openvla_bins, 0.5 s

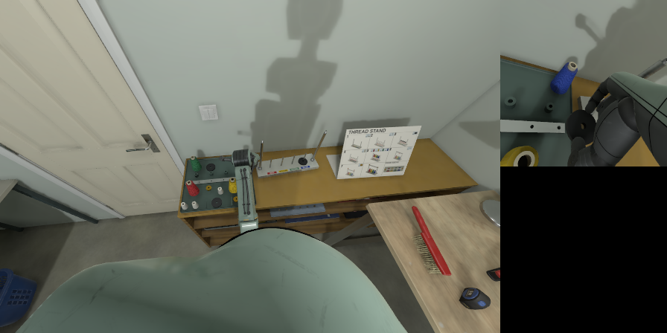R -17 19 904, -6 63 78, 36 -71 60, 30, tips 21 22 134, 21 89 134, 8 54 76, -14 51 67. Base. Head 24 54. Camera 865, 0 -59 -81

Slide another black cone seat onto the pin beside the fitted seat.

212 123 112 135 109 107 33 128 128 128 128 128 128 128 128 128 128 128 128 128 128 128 128 128
